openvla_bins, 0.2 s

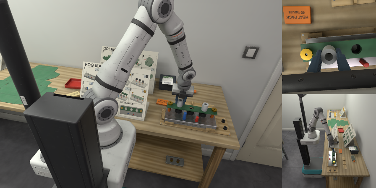R 227 46 1031, 2 69 73, 98 14 -15, 30. Base. Camera 734, 3 -82 -57

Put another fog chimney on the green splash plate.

128 130 129 128 128 128 98 128 128 128
